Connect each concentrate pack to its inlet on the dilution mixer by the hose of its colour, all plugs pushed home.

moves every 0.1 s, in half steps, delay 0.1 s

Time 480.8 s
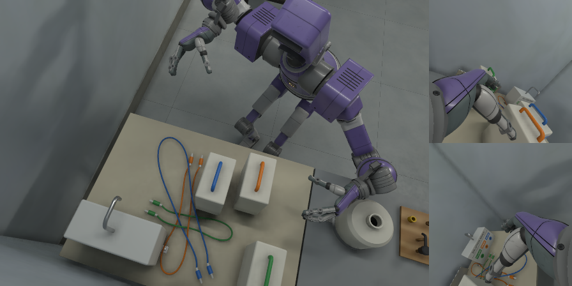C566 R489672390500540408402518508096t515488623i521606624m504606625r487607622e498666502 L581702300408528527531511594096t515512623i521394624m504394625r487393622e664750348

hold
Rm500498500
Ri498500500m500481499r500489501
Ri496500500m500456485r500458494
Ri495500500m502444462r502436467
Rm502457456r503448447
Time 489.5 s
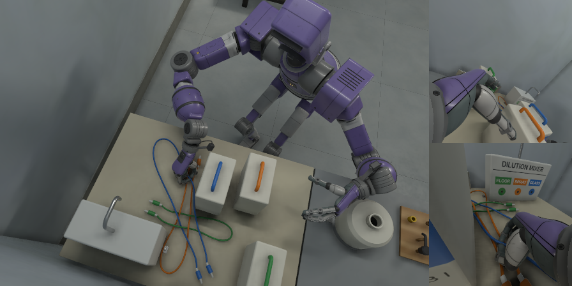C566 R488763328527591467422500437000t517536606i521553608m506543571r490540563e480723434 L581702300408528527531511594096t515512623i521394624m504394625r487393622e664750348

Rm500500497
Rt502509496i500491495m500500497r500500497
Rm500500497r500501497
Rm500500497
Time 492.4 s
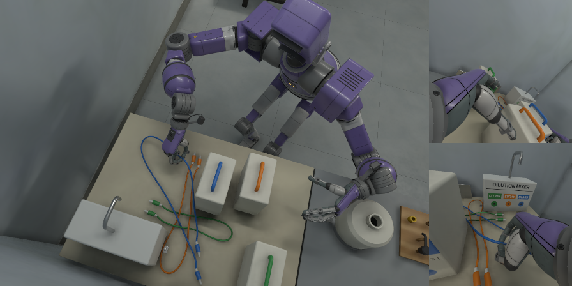C566 R480741344530591470430500429000t517536606i519553608m506545563r490543556e474710452 L581702300408528527531511594096t515512623i521394624m504394625r487393622e664750348

R459472554500490500500
R454478559500492500500
R449484562500492500500
R446488564500490500500
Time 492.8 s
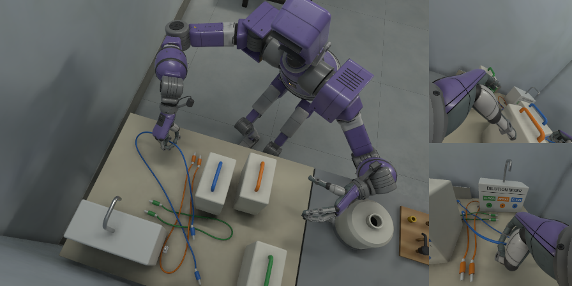C566 R471735356532591472435499424000t517536606i519553608m506545563r490543556e474707464 L581702300408528527531511594096t515512623i521394624m504394625r487393622e664750347

R447490562500490498500
R447490560502492498500
R453490555502492500500
R461492546500492500500
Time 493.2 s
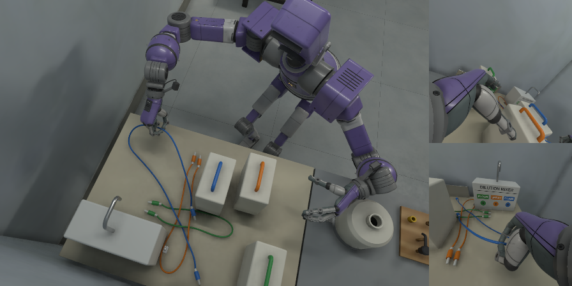C566 R460732369534591475440500420000t517536606i519552608m506545563r490543556e475706473 L581702300408528527531511594096t515512623i521394624m504394625r487393622e664750347

R470494534
R481496522500498500500
R491498510
hold
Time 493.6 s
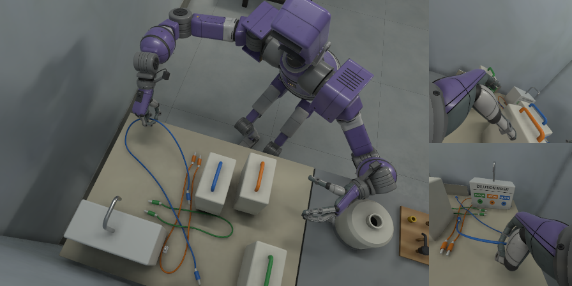C566 R454731375535591475442500418000t517536606i519552608m506545563r490543556e476706476 L581702300408528527531511594096t515512623i521394624m504394625r487393622e664750347

hold
hold
hold
R490500506
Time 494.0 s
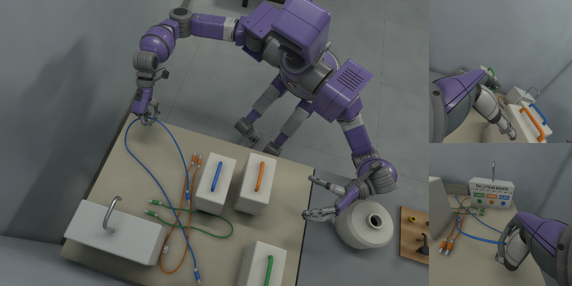C566 R454731375535591475442500418000t517536606i519552608m506545563r490543556e476706476 L581702300408528527531511594096t515512623i521394624m504394625r487393622e664750347

R481504512500502500500e502492509
R464506521500506500500
R452508530500508500500
R438512539500510500500
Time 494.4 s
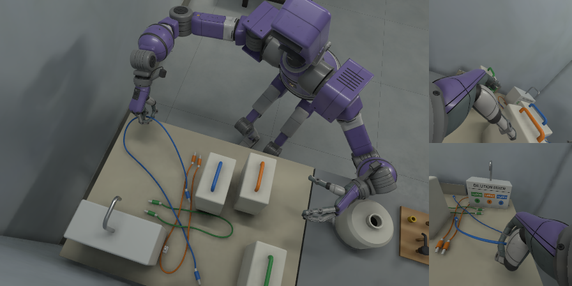C566 R449732378534591475440500420000t517536606i519552608m506545563r490543556e476705478 L581702300408528527531511594096t515512623i521394624m504394625r487393622e664750348

R429514543500512500500
R424514546500514500500
R423514548502514500500
R424516546502514500500
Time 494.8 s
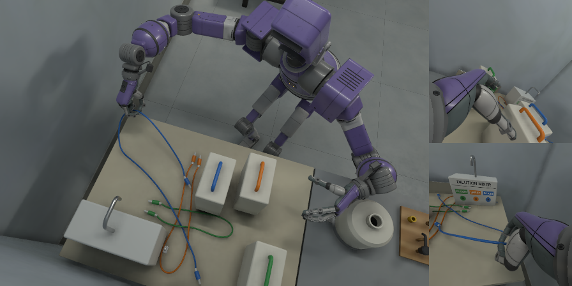C566 R434735387532590472433500425000t517536606i519552608m506545563r490543556e477706479 L581702300408528527531511594096t515512623i521394624m504394625r487393622e664750348

R424516544500512502500
R431522542500512502500
R443528534500512500500
R455538525500510500500e498504491
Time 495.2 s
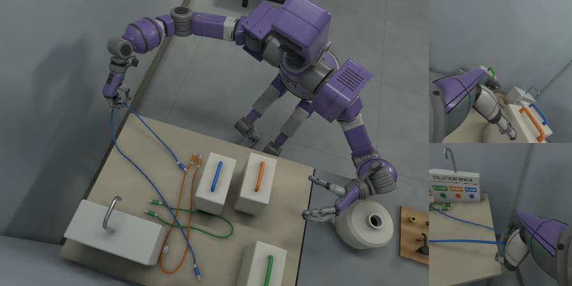C566 R419739396529591469427500431000t517536606i519552608m506545563r490543556e476708477 L581702300408528527531511594096t515512623i521394624m504394625r487393622e664750348

R465546519500508502500
R477556511502506502500
R487560505502506500500
R491554504
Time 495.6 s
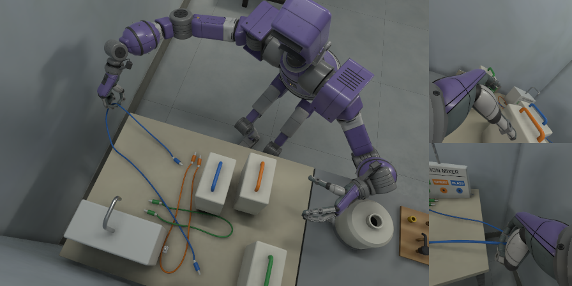C566 R413749400527591468424500435000t517536606i519552608m506545563r490543556e476710476 L581702300408528527531511594096t515512623i521394624m504394625r487393622e664750348

R491546504500504500500
R493532503
R496522501
R498512500500502500500
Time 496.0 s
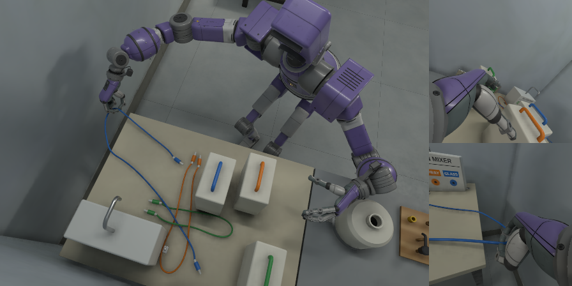C566 R411758400527591467423500437000t517536606i519552608m506545563r490543556e477713475 L581702300408528527531511594096t515512623i521394624m504394625r487393622e664750348

R500504500
hold
hold
R500502500
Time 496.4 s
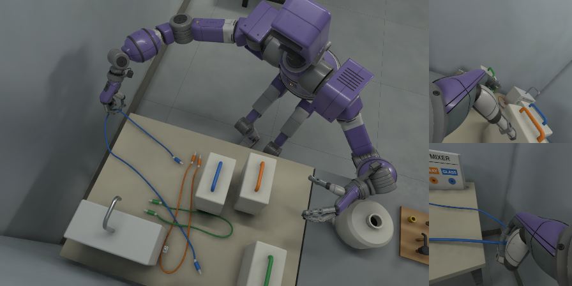C566 R411759400527591467422500437000t517536606i519552608m506545563r490543556e477714475 L581702300408528527531511594096t515512623i521394624m504394625r487393622e664750348

R500506500t501503498i500498497m500500503r500499502
R500510500t500491501i498512500m500499506r500498506
R500512500t500486501i498522500r500499507
R500512500t500483501i497522500m500499509r500500507
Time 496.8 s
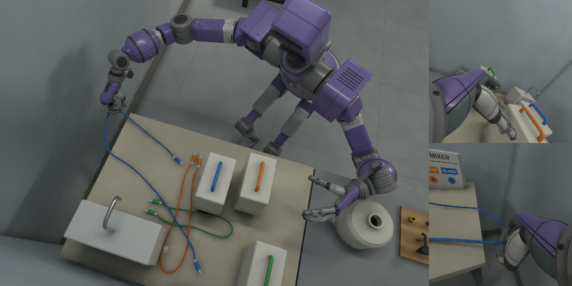C566 R411760400527591467422500437003t516533606i518558607m506544567r490541559e477714475 L581702300408528527531511594096t515512623i521394624m504394625r487393622e664750348

R500510500t500487500i498516499m500500506r500499505
Rt499494500i499505500m500500505
hold
Ri500498500
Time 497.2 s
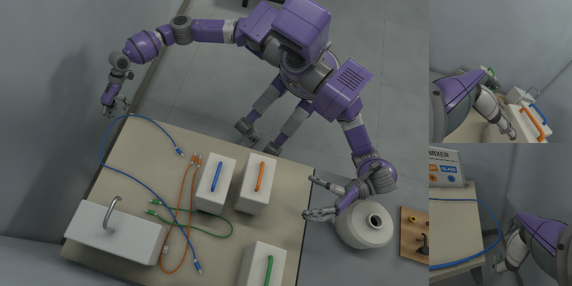C566 R411762400527591467422500437027t516518606i516577607m506543574r490540566e477715475 L581702300408528527531511594096t515512623i521394624m504394625r487393622e664750348

R500498500
R504488499i500499500
R509474496
R515456495
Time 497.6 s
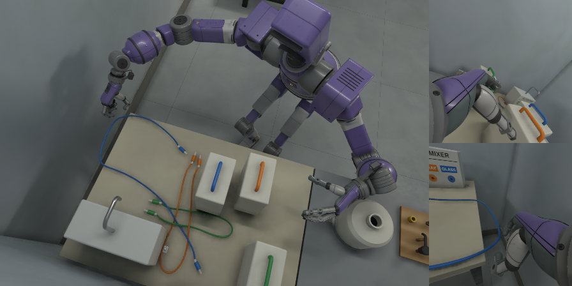C566 R412760400527591467422500438027t516518607i516575607m506543574r490540566e477714476 L581702300408528527531511594096t515512623i521394624m504394625r487393622e664750348

R520444494
R519448496
R515464495
R507480497
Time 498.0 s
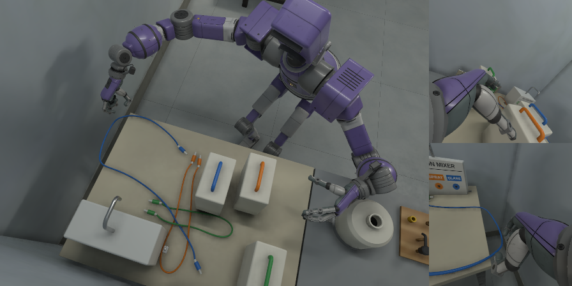C566 R416750399526591467422500438026t516518607i516575608m506543574r490540566e477710479 L581702300408528527531511594096t515512623i521394624m504394625r487393622e664750348

hold
hold
hold
R500496500 L500496500
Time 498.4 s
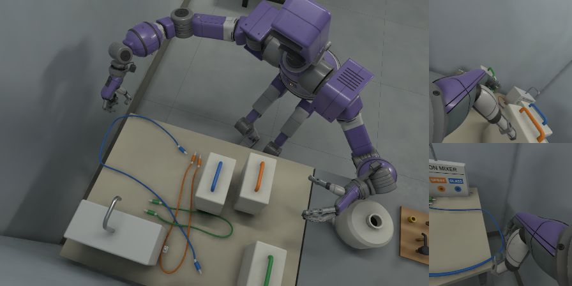C566 R416748399527591467422500438026t516518607i516575608m506543574r490540566e477710479 L581702300408528527531511594096t515512623i521394624m504394625r487393622e664750348

R500486500e502496498 L500486500e508482500
R500470500500500502500e503490495 L502470500e512464503
R500456500e506484491 L502456502e512450503
R500446500e505478489 L502446502e511444498
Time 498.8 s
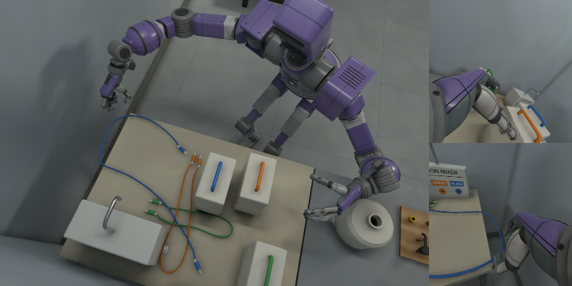C566 R416742399526591467422499437026t516518607i516575608m506543574r490540566e478708478 L582696300408528527531511594096t515512623i521394624m504394625r487393622e666743348

R500444500e503474486 L500446500e509444496
R500448500e505472489 L500450498500500502500e509448498
R500454500e505472489 L500454500e506452499
R500456500e505472489 L500456500e504454499
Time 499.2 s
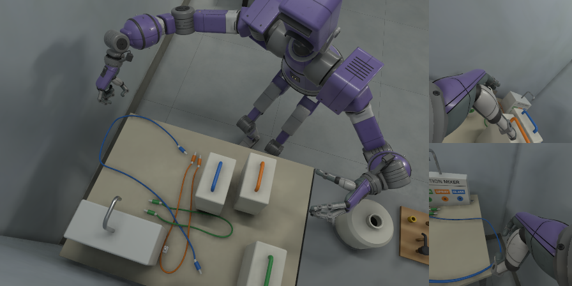C566 R416731399526591467422500438026t516518607i516575608m506543574r490540566e479703476 L582685300408527527531511594096t515512623i521394624m504394625r487393622e667732347

R500456500e505470489 L498456500e502454498
R500458500e504468491 L498458500e504454499
R500462498e505470489 L500460500e504456499
R500458500e505470487 L500458500e504454499
